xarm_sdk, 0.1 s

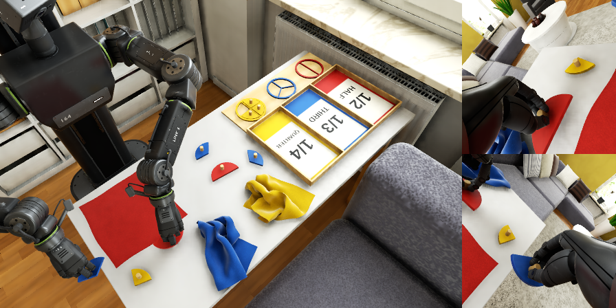R 561 -255 96, 0 0 -100, 100 6 0, 4, tips 13 32 105, 20 48 105, 5 49 105, -9 36 47, -18 35 43. L 624 -48 58, 0 0 -100, -89 46 0, 4, tips 12 -32 104, 20 -47 106, 5 -49 105, -9 -36 47, -18 -35 43. Base. Camera 1024 -132 926, -45 37 -81, 68 73 -5
right.set_servo_cartesian([560.9, -254.7, 95.7, 180.0, 0.0, 93.3])
right.set_gripper_position(40)
right.move_thumb(13.1, 32.1, 104.7)
right.move_index(19.8, 48.2, 104.9)
right.move_middle(5.4, 48.9, 105.3)
right.move_ring(-8.7, 35.7, 47.0)
right.move_little(-18.3, 35.1, 42.6)
left.set_servo_cartesian([624.4, -48.4, 57.8, 180.0, 0.1, -117.4])
left.set_gripper_position(41)
left.move_thumb(12.2, -31.8, 104.3)
left.move_index(20.2, -47.1, 105.8)
left.move_middle(5.2, -49.4, 104.8)
left.move_ring(-8.9, -35.8, 47.5)
left.move_little(-18.3, -34.9, 42.9)
base.move(0.0, 0.0, 0.0)

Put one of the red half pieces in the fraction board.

right.set_servo_cartesian([553.1, -241.5, 97.8, 180.0, -0.1, 94.8])
right.set_gripper_position(0)
right.move_thumb(13.9, 44.9, 100.2)
right.move_index(18.4, 42.1, 102.5)
right.move_middle(4.8, 41.9, 101.9)
right.move_ring(-9.0, 35.1, 46.8)
right.move_little(-18.0, 35.1, 42.5)
left.set_servo_cartesian([614.7, -36.3, 84.0, 179.9, 0.1, -113.4])
left.set_gripper_position(0)
left.move_thumb(13.5, -40.6, 101.3)
left.move_index(18.7, -42.2, 103.3)
left.move_middle(5.0, -44.4, 103.0)
left.move_ring(-9.1, -36.0, 47.3)
left.move_little(-18.1, -34.9, 42.8)
